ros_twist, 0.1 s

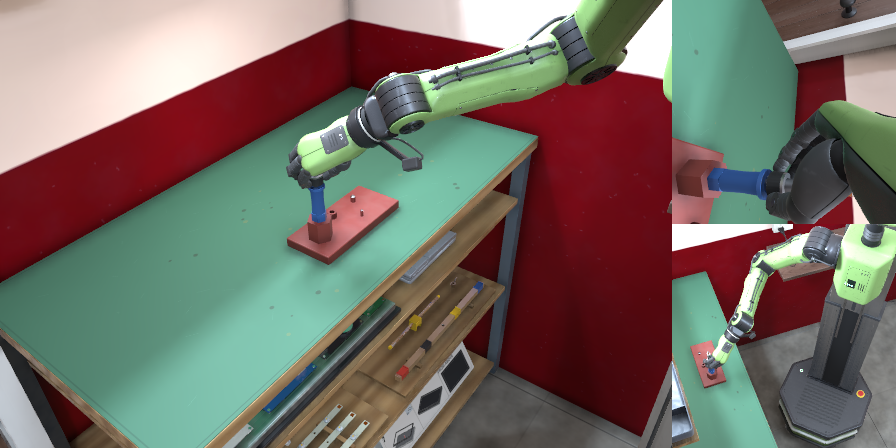R 434 -447 146, 17 -62 -77, 97 26 0, 19, tips 15 28 124, 21 63 126, 4 62 125, -13 57 122. Base. Camera 469 439 680, -6 -81 -58, -99 11 -5

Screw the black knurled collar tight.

twist: {linear: {x: 0.009, y: -0.008, z: 0.001}, angular: {x: 0.83, y: -0.03, z: -1.83}}
gripper: {position: 0.005}
thumb: {thumb_x: 0.011, thumb_y: 0.022, thumb_z: -0.011}
index: {index_x: 0.000, index_y: 0.000, index_z: 0.000}
middle: {middle_x: 0.000, middle_y: 0.000, middle_z: 0.000}
ring: {ring_x: 0.000, ring_y: 0.000, ring_z: 0.000}
cmd_vel: {linear: {x: 0.000, y: 0.000}, angular: {z: 0.00}}
